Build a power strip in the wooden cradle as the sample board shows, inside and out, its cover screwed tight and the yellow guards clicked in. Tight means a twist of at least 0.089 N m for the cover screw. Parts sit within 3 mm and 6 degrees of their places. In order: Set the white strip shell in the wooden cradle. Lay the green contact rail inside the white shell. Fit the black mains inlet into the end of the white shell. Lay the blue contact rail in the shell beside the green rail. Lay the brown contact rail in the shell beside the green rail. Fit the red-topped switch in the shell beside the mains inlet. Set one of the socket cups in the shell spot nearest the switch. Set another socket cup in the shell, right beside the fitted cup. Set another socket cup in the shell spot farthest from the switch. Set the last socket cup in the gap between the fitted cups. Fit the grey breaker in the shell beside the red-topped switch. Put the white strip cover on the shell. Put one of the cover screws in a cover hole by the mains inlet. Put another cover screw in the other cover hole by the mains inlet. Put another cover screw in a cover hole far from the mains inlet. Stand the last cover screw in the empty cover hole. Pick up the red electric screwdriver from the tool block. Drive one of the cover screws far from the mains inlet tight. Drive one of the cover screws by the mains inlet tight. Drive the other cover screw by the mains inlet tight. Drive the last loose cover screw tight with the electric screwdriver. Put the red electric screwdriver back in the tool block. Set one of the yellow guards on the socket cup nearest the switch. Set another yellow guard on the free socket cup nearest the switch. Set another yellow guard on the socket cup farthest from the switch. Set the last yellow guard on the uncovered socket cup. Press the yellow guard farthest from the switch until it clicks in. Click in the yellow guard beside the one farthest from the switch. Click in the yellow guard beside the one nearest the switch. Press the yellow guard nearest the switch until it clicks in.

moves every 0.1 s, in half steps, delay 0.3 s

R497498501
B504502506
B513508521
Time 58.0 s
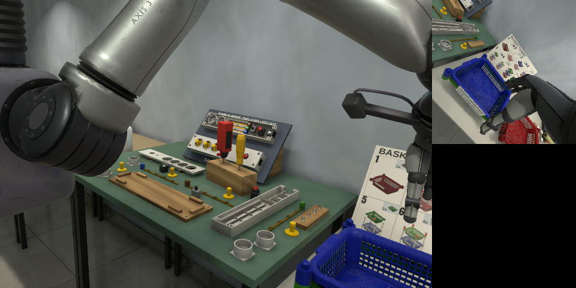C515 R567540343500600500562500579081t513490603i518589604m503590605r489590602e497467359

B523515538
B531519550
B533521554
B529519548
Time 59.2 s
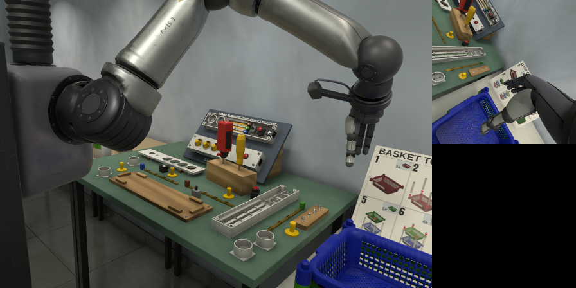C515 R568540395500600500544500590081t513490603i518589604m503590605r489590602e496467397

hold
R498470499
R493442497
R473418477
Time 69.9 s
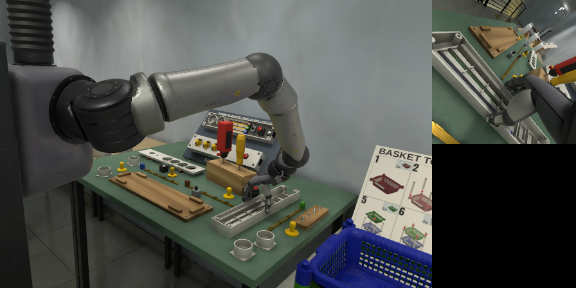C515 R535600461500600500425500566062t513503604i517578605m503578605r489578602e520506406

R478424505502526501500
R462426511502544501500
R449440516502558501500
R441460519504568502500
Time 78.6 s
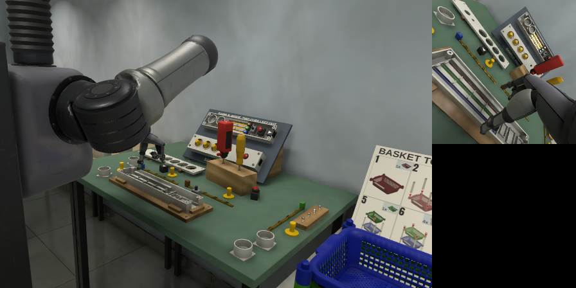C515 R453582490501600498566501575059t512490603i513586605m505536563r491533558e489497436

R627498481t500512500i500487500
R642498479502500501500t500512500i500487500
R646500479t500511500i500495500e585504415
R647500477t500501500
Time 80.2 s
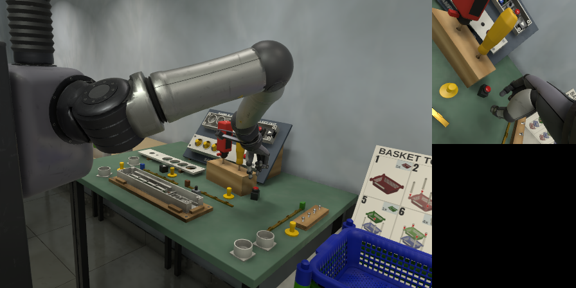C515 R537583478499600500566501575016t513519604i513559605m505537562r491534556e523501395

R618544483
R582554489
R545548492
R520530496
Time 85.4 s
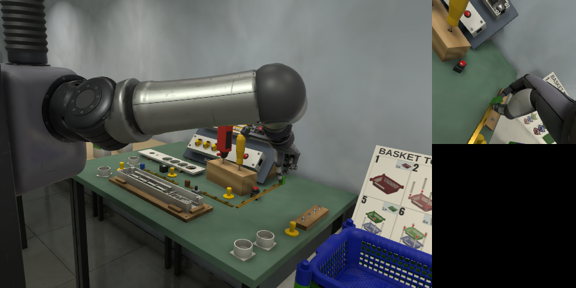C515 R551575457500600500567500574005t513526604i513551605m506538553r491536547e519510370

B510563500
B510564500
R498500499 B509562499
B509557499
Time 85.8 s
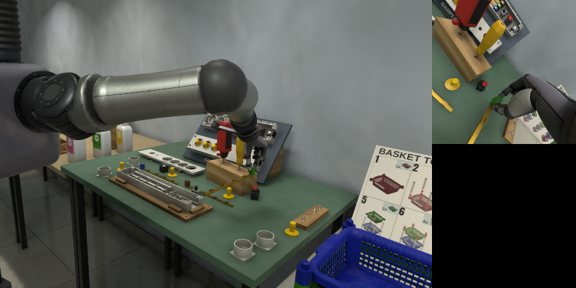C515 R528574473500600501567500574005t513526604i513551605m506538553r491536547e499510384

B508551500
B507543500
B505534500
B504524500
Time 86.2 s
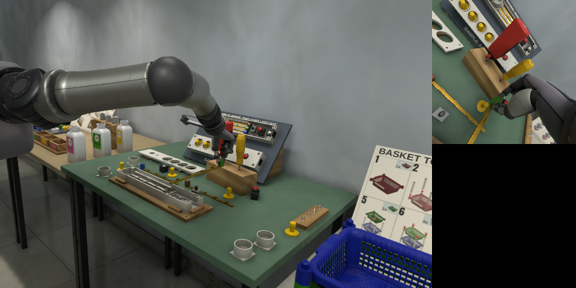C515 R505574489500600500567500574005t513526604i513551605m506538553r491536547e476510400

B502512500
hold
hold
hold
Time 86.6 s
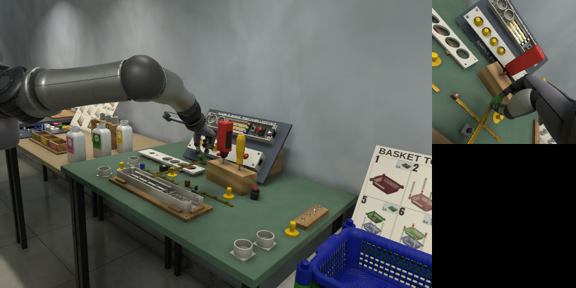C515 R492575499500600500567500574005t513526604i513551605m506538553r491536547e463510409

hold
hold
hold
Rt502512496
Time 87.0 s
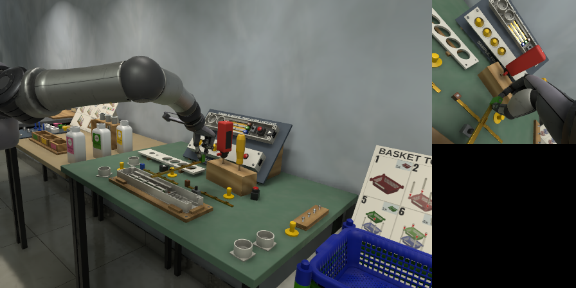C515 R493575498500600501567500574005t513526604i513551605m506538553r491536547e462510410

hold
hold
hold
R488498492500514500500
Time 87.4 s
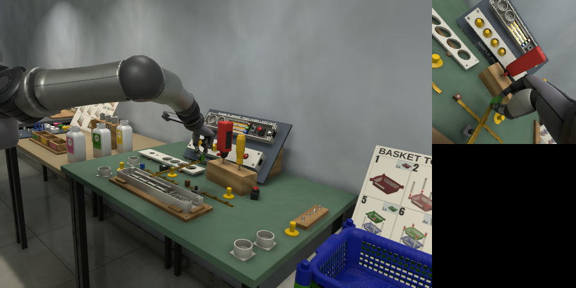C515 R492575499500600500567500574005t513526604i513551605m506538553r491536547e462510410

R477498483501530498500
R464498473502550496500
R458498466502566496500
R455498464502576495500
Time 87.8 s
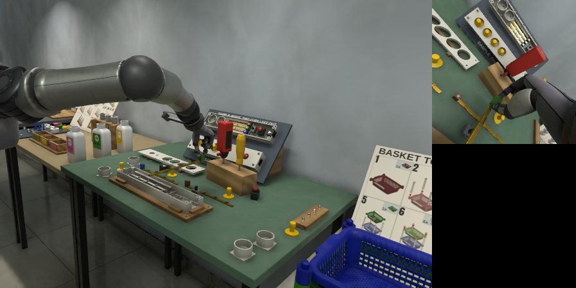C515 R492575498500600500568500573005t513526604i513551605m506538553r491536547e462510409

R455498464502582495500
R456498467502584495500
R458498468502584495500
R458498468500584496500
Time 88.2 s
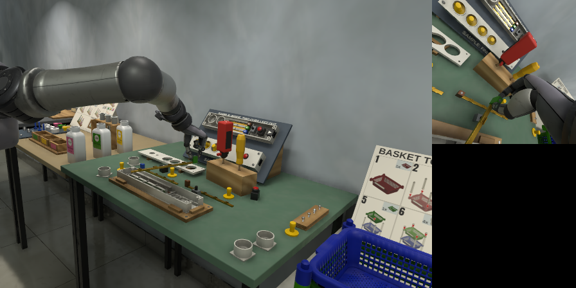C515 R486575493502600501589498546005t513526604i513551605m506538553r491536547e462510409

R456500467500584496500
R456500467498584495500
R454502466498582495500e495488559
R455504464497578497500
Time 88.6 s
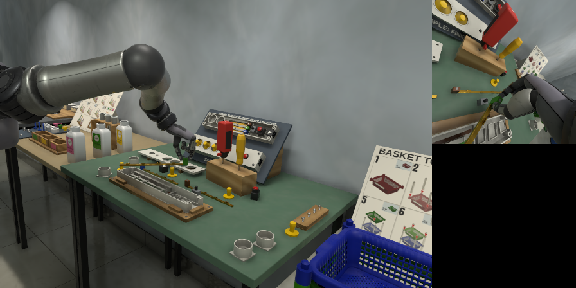C515 R479575487505600500600495499005t513526604i513551605m506538553r491536547e462504417

R457508465497570497500
R466518474497552497500
R477524483498532499500
R486520492498516499500
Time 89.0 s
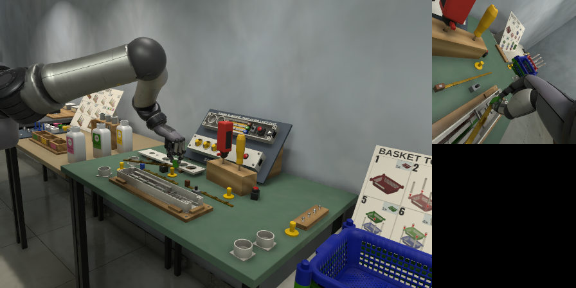C515 R471575481507600496588492454005t513526604i513551605m506538553r491536547e461501428

hold
R496502498500502500500
hold
hold
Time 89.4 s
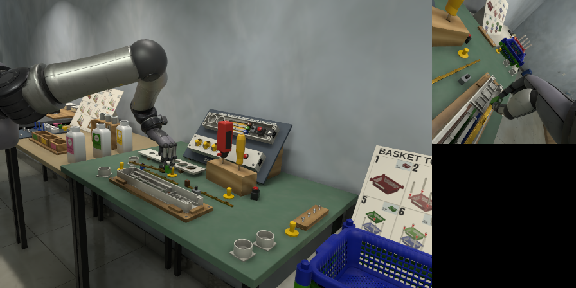C515 R467579478507600493575490434005t513526604i513551605m506538553r491536547e461501432

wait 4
R499510502495502496500
R498522504492502494500
R498530504490502493500
R497532503
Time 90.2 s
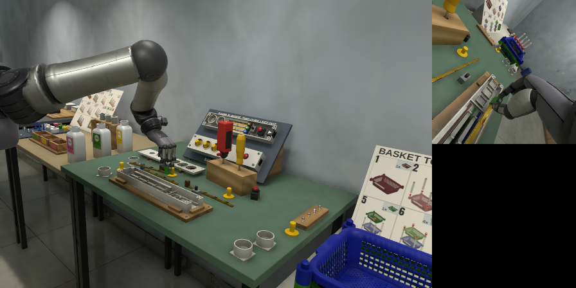C515 R467579478507600493574490433005t513526604i513551605m506538553r491536547e461502433

R497528501
R497524501498500499500
R497516501500498500500
R497508501500494500500
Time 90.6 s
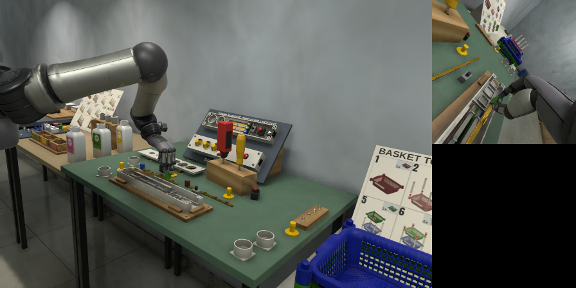C515 R467584478510599489573485433005t513526604i513551605m506538553r491536547e460503438

R498502499500492500500
R498502499500492500500
R498502499500492500500
R498502499
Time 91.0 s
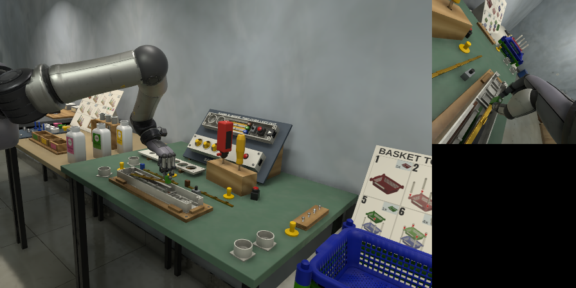C515 R467587478510599488573484434005t513526604i513551605m506538553r491536547e460504440

R498504499
R498506499500504500500
R497506501
R497504501500506500500
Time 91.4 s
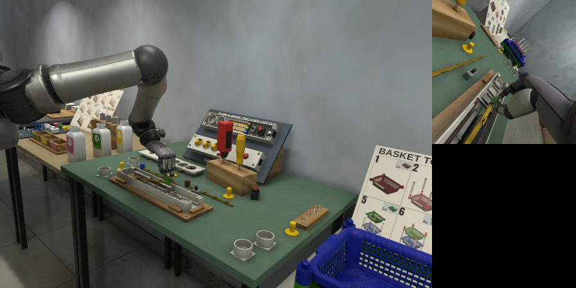C515 R467588478511599488576484437005t514527604i513551605m506538553r491536547e460504440

hold
hold
Rt500512496
hold
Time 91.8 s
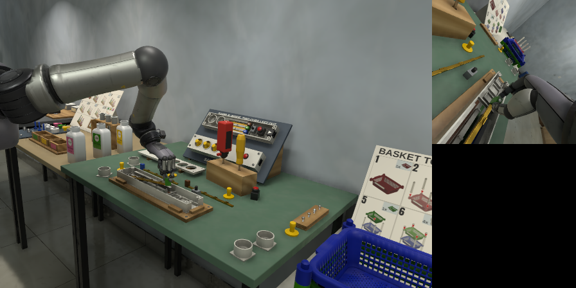C515 R467589478510599488575484436005t514527604i513551605m506538553r491536547e460505441

hold
R498504499502500501500
R498510499503500503500
R496516498506500505500
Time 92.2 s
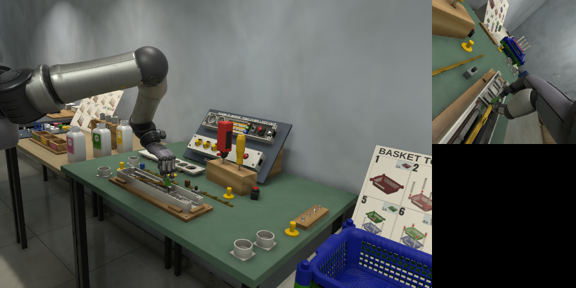C515 R467589478510599488575484435005t513527604i513551605m506538553r491536547e460505441

R497518501507500508500
R495520502507500508500
R497518503507500508500
R497518501507500508500
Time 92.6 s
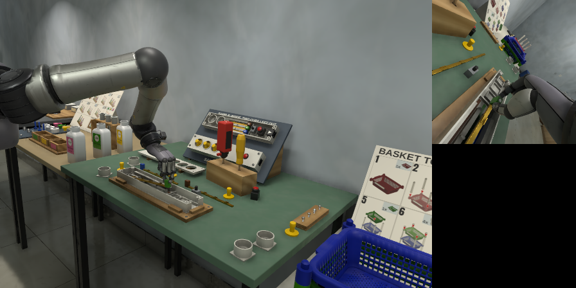C515 R467591478509599490575487435005t513527604i513551605m506538553r491536547e460505440

R499516497507500508500
R499516497507500508500
R501512498506500507500
R501510498505500504500
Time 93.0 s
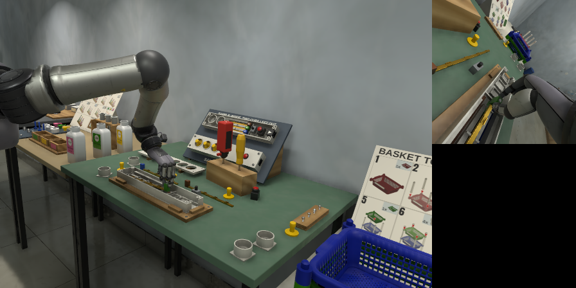C515 R467594478504600494575493435005t513527604i513551605m506538553r491536547e461507439

R501508498503500503500
hold
hold
hold
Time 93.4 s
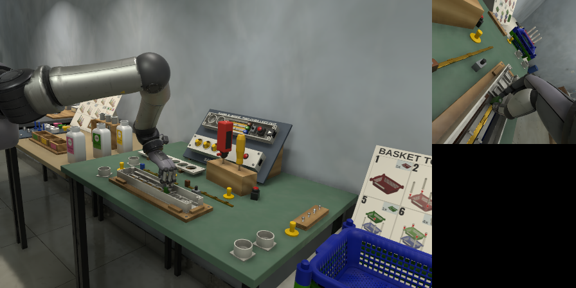C515 R467596478500600497575498434005t513527604i513551605m506538553r491536547e462508437

Rt500509497i501491497
Rt500503499i500497499
Rt500499500i500501500
Rt500498500i500502500
Rt500497500i500503500
Rt500496500i500504500
Rt500497500i500504500
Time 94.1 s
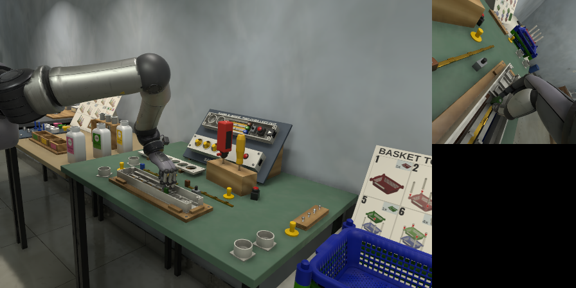C515 R467597478499600498575500434007t513525604i513552605m506538553r491536547e462508436

Rm500499504r500499504
Ri500502500m500500505
Rm500500505r500499504
R497494501m500500505r500499505
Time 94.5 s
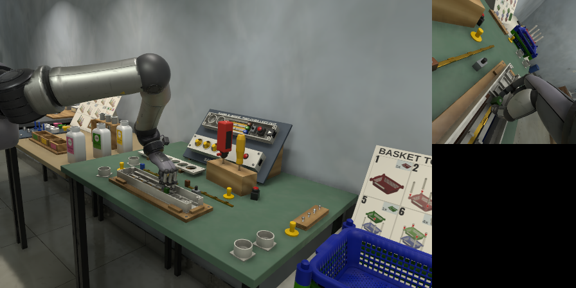C515 R467597478499600498575500434013t513522604i513556605m506538553r491536547e462509436

R497476503500496500500m500500502
R496456509500490500500t500495500i500505500m500500502r500499503
R492456527500470500500t500492500i500507500m499500502r500500502
R488468545501448498500e496488505
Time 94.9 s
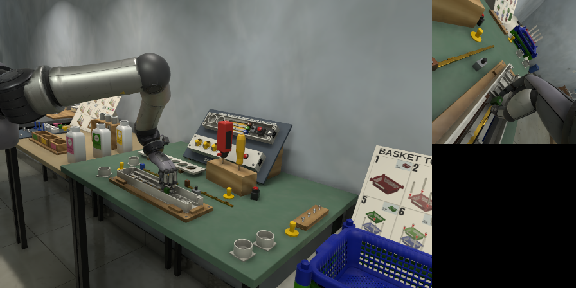C515 R467597478499600498576499434014t513521604i513558605m506537559r491534553e462508436

R486484560501432498500m500499502
R486492564500424500500
R484496563500422500500
R485498561502420501500
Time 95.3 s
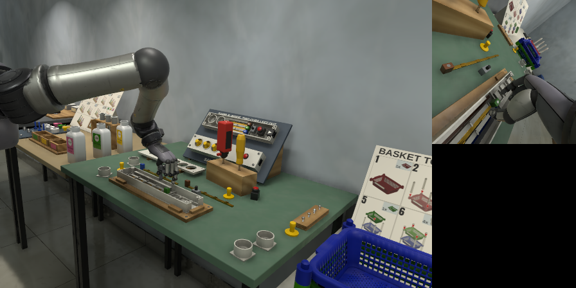C515 R466591483500600498587500450024t513514604i513564605m505537561r491534555e462506435

R484498559502418501500
R487498558503418499500
R488498556501418498500
R487498553501418498500
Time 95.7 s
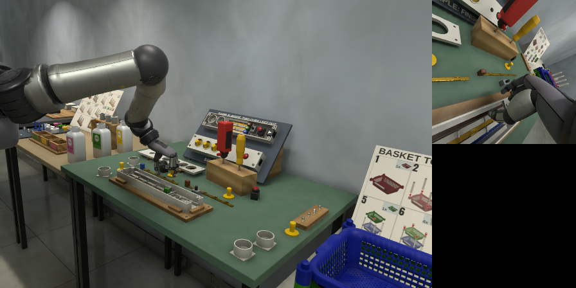C515 R464591494500600498600500494025t513513604i513565605m505536562r491534556e461504437

R487498553500418500500e504502482
R487498553500418500500
R488498551502418501500
R488498551502418501500
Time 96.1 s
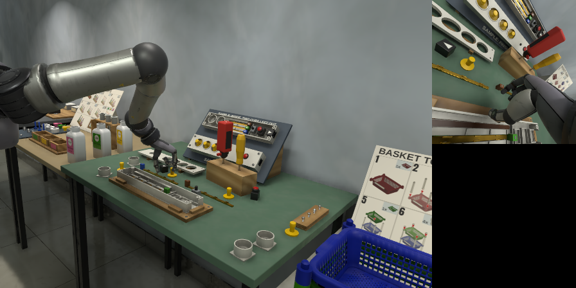C515 R462591503501600499591500541025t513513604i513565605m505536562r491534556e461503436

R487498553502418501500
R487498553500418500500
R487498553500418500500
R485500552500418500500
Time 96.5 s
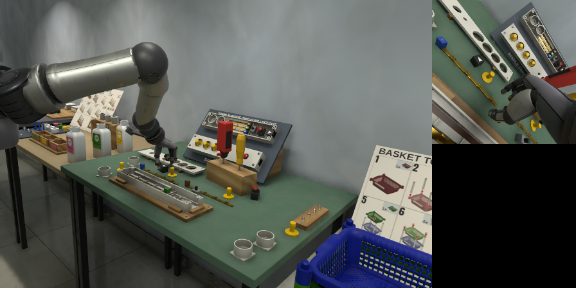C515 R460591512501600499562500578025t513513604i513565605m505536562r491534556e461503434

R487500553502424501500
R491496553504430500500
R492490556505432498500
R490492557503428499500
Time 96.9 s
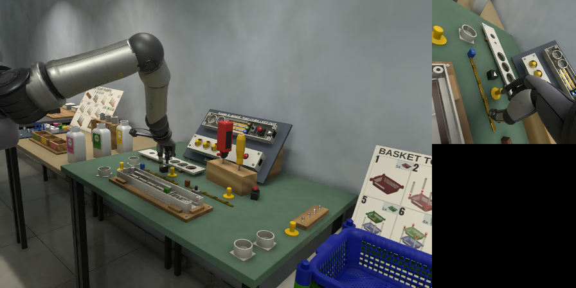C515 R458591519500600499525501597025t513513604i513565605m505536562r491534556e457497442

R485498557499424502500
R482504560497424501500
R481510555497430501500
R483514547497444501500
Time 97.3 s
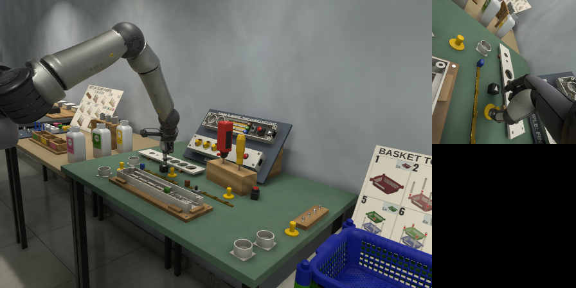C515 R457591530501600501479499598025t513513604i513565605m505536562r491534556e441490464

R487512534500462500500
R492508518
hold
hold
